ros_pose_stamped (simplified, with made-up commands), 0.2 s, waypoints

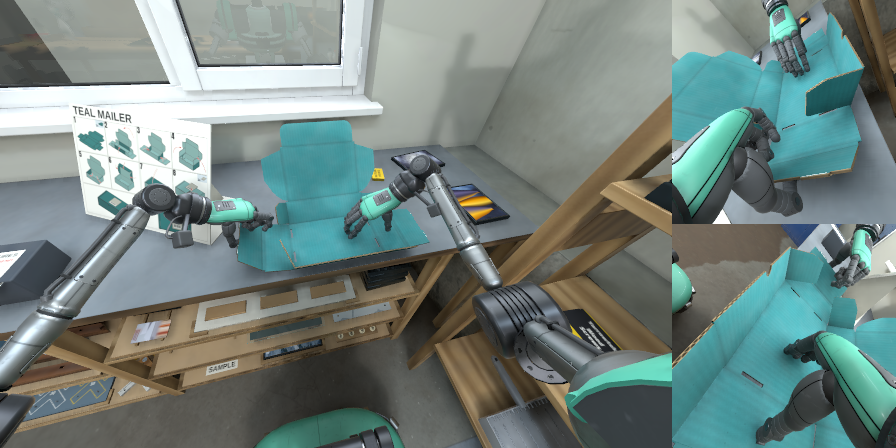R 558 -211 794, 11 2 -99, -4 100 2, 96, tips 15 -12 123, 21 103 125, 3 105 124, -13 106 122, -28 105 102. L 561 95 824, 8 -19 -98, -35 91 -20, 29, tips 16 -16 107, 16 -77 108, 6 -43 75, -10 -40 66, -21 -39 60. Base. Head -12 36. Camera 154 -17 1262, 68 -16 -71, -20 -98 3
right_pose: {position: {x: 0.5578, y: -0.2109, z: 0.7944}, orientation: {x: -0.021, y: 0.998, z: 0.010, w: 0.055}}
right_gripper: {position: 0.0960}
right_thumb: {thumb_x: 0.0146, thumb_y: -0.0117, thumb_z: 0.1230}
right_index: {index_x: 0.0206, index_y: 0.1027, index_z: 0.1251}
right_middle: {middle_x: 0.0035, middle_y: 0.1053, middle_z: 0.1245}
right_ring: {ring_x: -0.0125, ring_y: 0.1065, ring_z: 0.1218}
right_little: {little_x: -0.0280, little_y: 0.1048, little_z: 0.1020}
left_pose: {position: {x: 0.5613, y: 0.0955, z: 0.8243}, orientation: {x: -0.181, y: 0.978, z: -0.100, w: 0.020}}
left_gripper: {position: 0.0289}
left_thumb: {thumb_x: 0.0161, thumb_y: -0.0164, thumb_z: 0.1070}
left_index: {index_x: 0.0161, index_y: -0.0772, index_z: 0.1076}
left_middle: {middle_x: 0.0061, middle_y: -0.0433, middle_z: 0.0746}
left_ring: {ring_x: -0.0099, ring_y: -0.0401, ring_z: 0.0663}
left_little: {little_x: -0.0215, little_y: -0.0392, little_z: 0.0596}
base: {forward: 0.0000, left: 0.0000, turn_left: 0.000}
head: {pan: -0.202, tilt: 0.634}

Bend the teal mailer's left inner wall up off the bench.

right_pose: {position: {x: 0.5568, y: -0.2113, z: 0.7831}, orientation: {x: -0.024, y: 0.999, z: -0.002, w: 0.046}}
right_thumb: {thumb_x: 0.0154, thumb_y: -0.0113, thumb_z: 0.1233}
right_index: {index_x: 0.0208, index_y: 0.1053, index_z: 0.1240}
right_middle: {middle_x: 0.0044, middle_y: 0.1055, middle_z: 0.1255}
right_little: {little_x: -0.0280, little_y: 0.1056, little_z: 0.1016}
left_pose: {position: {x: 0.5647, y: 0.0538, z: 0.8664}, orientation: {x: -0.178, y: 0.969, z: -0.166, w: 0.033}}
left_gripper: {position: 0.0278}
left_thumb: {thumb_x: 0.0165, thumb_y: -0.0169, thumb_z: 0.1064}
left_index: {index_x: 0.0161, index_y: -0.0773, index_z: 0.1076}
left_middle: {middle_x: 0.0066, middle_y: -0.0439, middle_z: 0.0745}
left_ring: {ring_x: -0.0099, ring_y: -0.0401, ring_z: 0.0664}
left_little: {little_x: -0.0210, little_y: -0.0393, little_z: 0.0591}
base: {forward: 0.0000, left: -0.0002, turn_left: -0.001}
